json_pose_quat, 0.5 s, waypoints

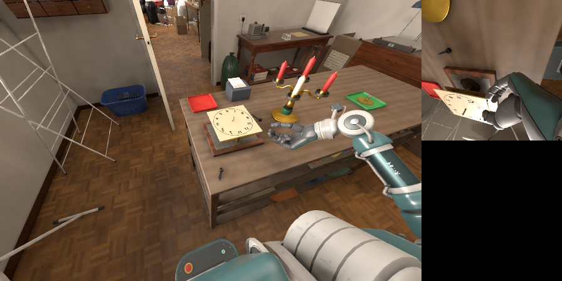R 399 -387 963, 71 70 -5, -4 -4 -100, 21, tips 15 27 125, 24 63 125, 6 63 125, -10 40 66, -21 39 60. Base. Head -20 50. Camera 122 -32 1354, 60 -22 -77, -34 -94 0
{"arm": {"position": [0.399, -0.387, 0.963], "rotation": [0.635, -0.670, 0.279, -0.265], "gripper": 0.021, "thumb": [0.015, 0.027, 0.125], "index": [0.024, 0.063, 0.125], "middle": [0.006, 0.063, 0.125], "ring": [-0.010, 0.040, 0.066], "little": [-0.021, 0.039, 0.060]}, "base": [0.000, 0.000, 0.000], "head": [-0.348, 0.874]}

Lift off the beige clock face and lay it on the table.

{"arm": {"position": [0.403, -0.385, 0.940], "rotation": [0.636, -0.668, 0.279, -0.266], "gripper": 0.020, "thumb": [0.015, 0.029, 0.125], "index": [0.024, 0.064, 0.126], "middle": [0.007, 0.063, 0.125], "little": [-0.022, 0.039, 0.060]}}
